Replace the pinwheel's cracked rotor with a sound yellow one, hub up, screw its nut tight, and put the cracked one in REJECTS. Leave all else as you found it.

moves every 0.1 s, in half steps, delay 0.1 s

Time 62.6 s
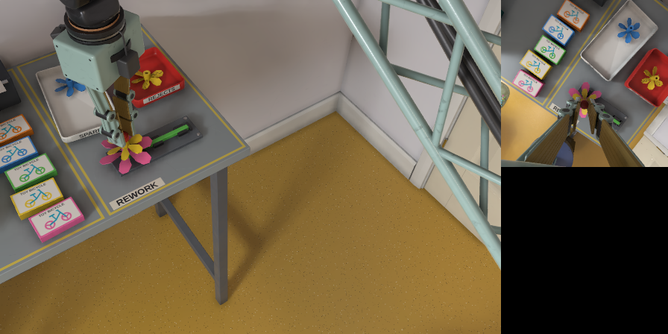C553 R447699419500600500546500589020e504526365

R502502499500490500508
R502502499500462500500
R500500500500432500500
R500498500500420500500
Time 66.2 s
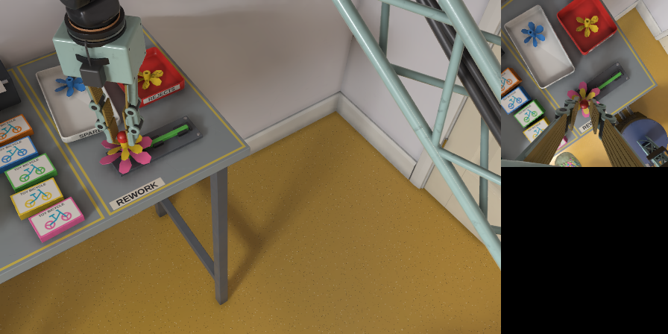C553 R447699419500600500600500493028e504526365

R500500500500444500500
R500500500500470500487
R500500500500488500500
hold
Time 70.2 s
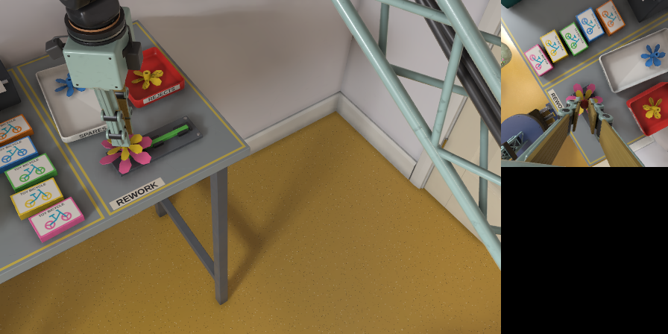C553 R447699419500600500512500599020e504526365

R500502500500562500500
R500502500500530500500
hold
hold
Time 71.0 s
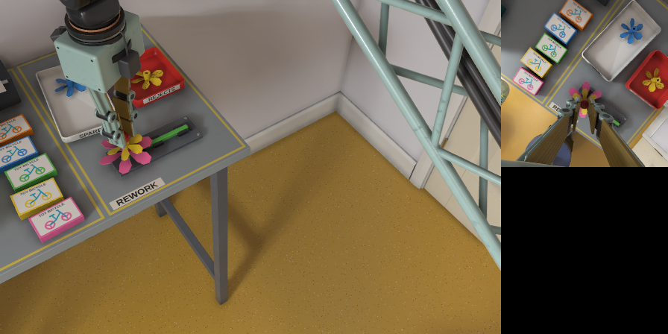C553 R447699419500600500540500592025e504526365

R500500500500420500500
R500500500500418500500
R500500500500418500500
R500500500500418500500
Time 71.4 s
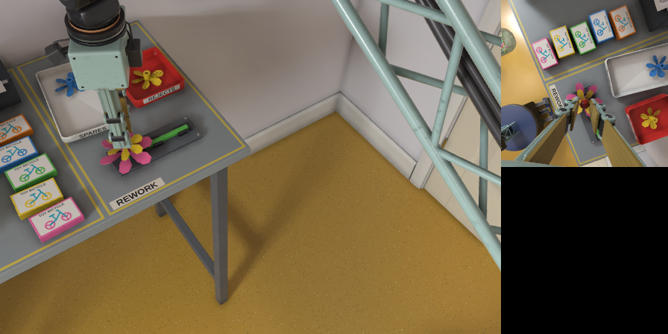C553 R447699419500600500482500598028e504526365

R500500500500418500500
R500500500500420500500
R500500500500420500500
R500500500500418500500
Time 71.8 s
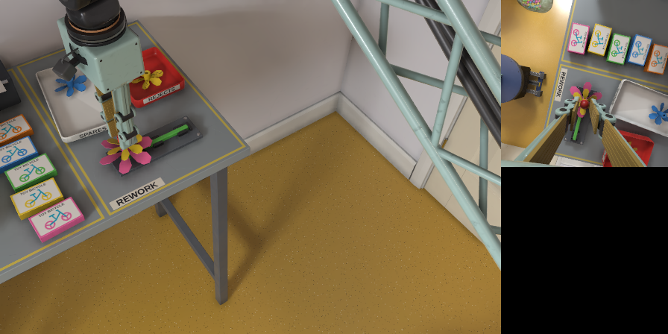C553 R447699419500600500428500570028e504526365

R500500500500418500500
R500500500500418500500
R500500500500418500500
R500500500500420500500
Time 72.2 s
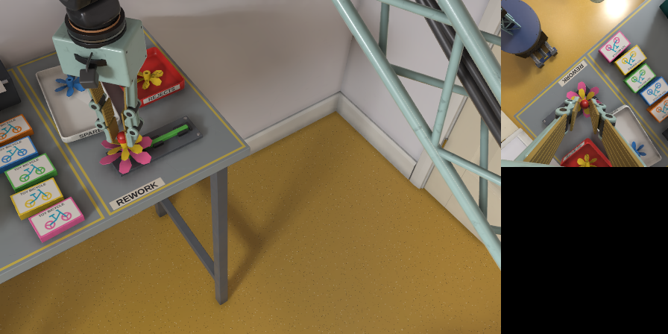C553 R447699419500600500401500515028e504526365

R500500500500420500500
R500500500500418500500
R500500500500418500500
R500500500500418500500
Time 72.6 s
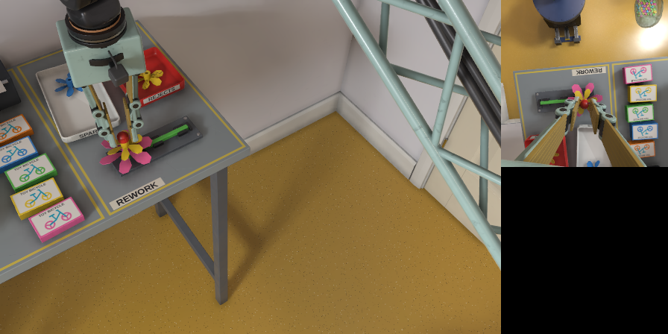C553 R447699419500600500410500455028e504526365

R500500500500420500500
R500500500500420500500
R500500500500418500500
R500500500500418500500
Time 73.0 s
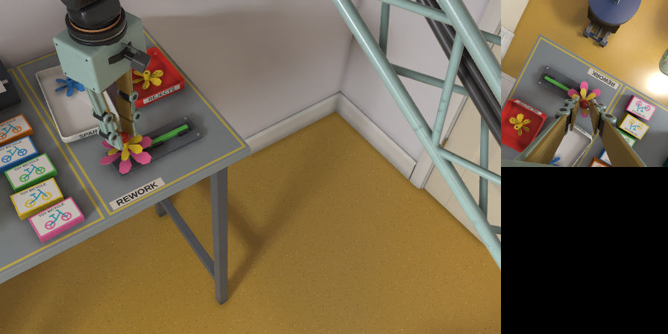C553 R447699419500600500452500412028e504526365

R500500500500418500500
R500500500500418500500
R500500500500418500500
R500500500500418500500
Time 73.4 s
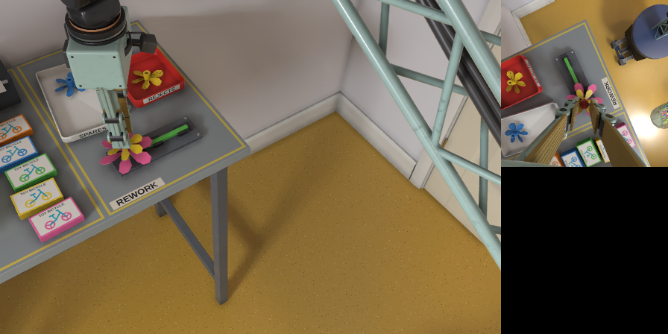C553 R447699419500600499512499401028e504526365

R500500500501418502500
R500500500501420502500
R501500502500418500500
R500500500502418499500
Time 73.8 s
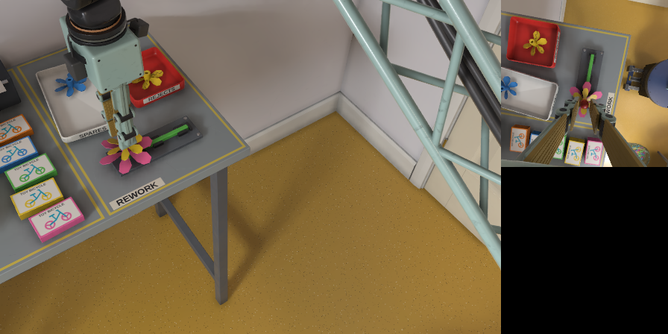C553 R447699419500600500567500426028e504526365

R500500500500418500500
R500498500500418500500
R501500502500418500500
R499500498500420500500
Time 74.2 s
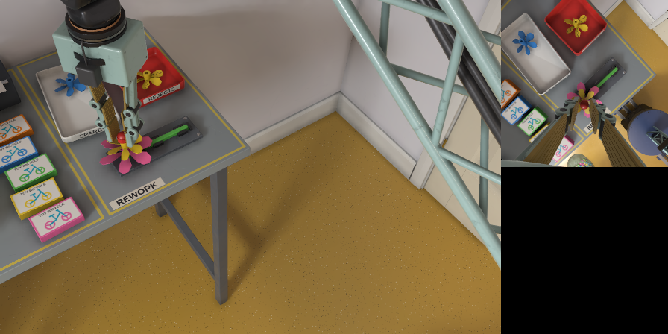C553 R447699419500600500598500479028e504526365

R500500500500422500500
R500500500500444500500
R500500500500470500487
R500500500500488500500
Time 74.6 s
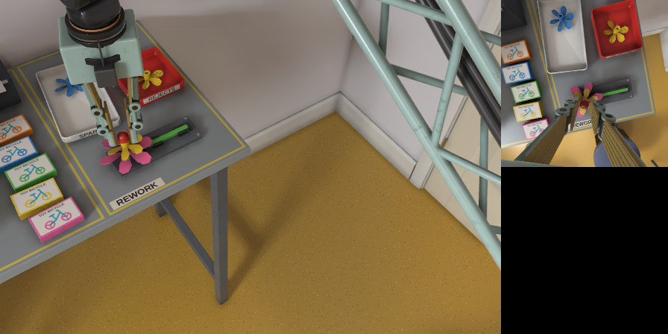C553 R447699419500600500596500527028e504526365

R500500500500500500500
R500500500500528500500
R500500500500560500500
R500502500500578500500
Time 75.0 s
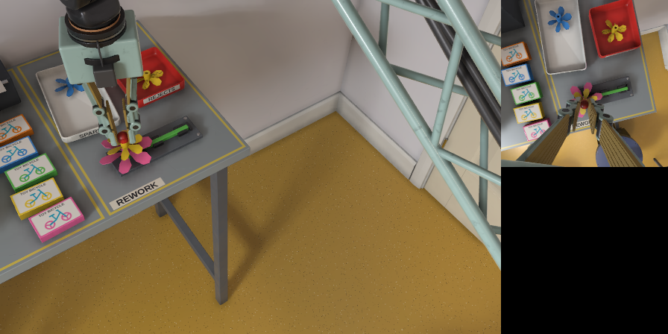C553 R447699419500600500599500516020e504526365

R500502500500582500492
R500502500500580500500
R500502500500580500500
R500502500500580500500
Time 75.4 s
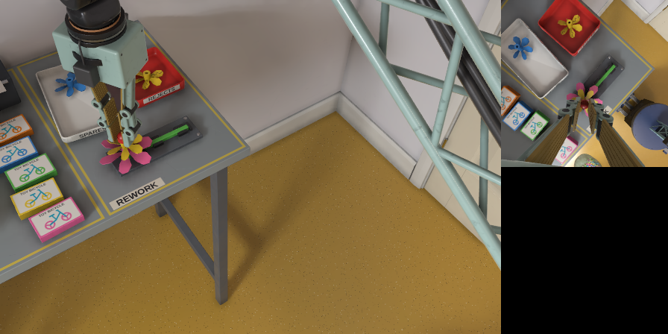C553 R447699419500600500590500456020e504526365

R500500500500580500500
R500502500500580500500
R500502500500580500500
R500500500500580500500
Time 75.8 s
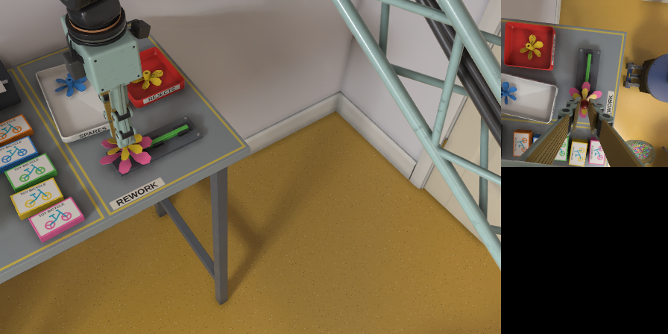C553 R447699419500600500549500413020e504526365

R500502500500580500500
R500502500500580500500
R500502500500580500500
R500502500500580500500
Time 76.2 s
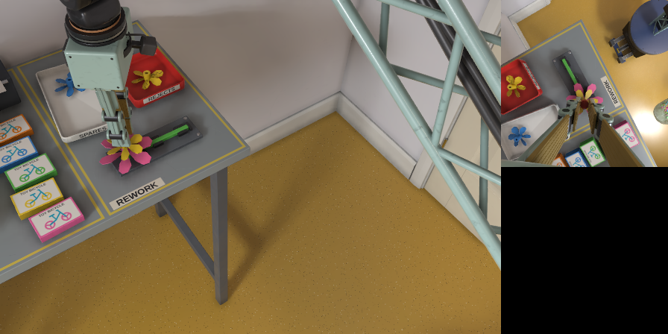C553 R447699419500600500491500400020e504526365

R500502500500580500500
R500502500500578500500
R500502500500580500500
R500502500498580501500
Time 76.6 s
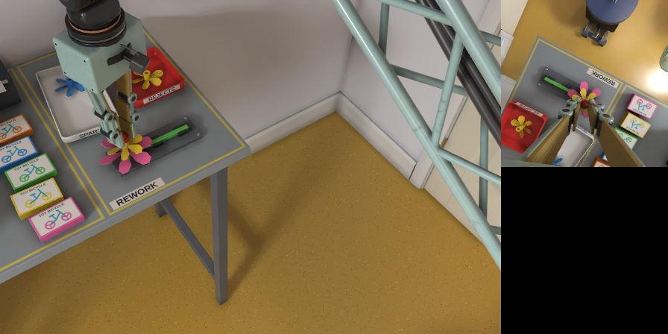C553 R447699419500600500436500423020e504526365

R502502499498580501500
R502502499500580500500
R500502500500580500500
R500502500499580498500
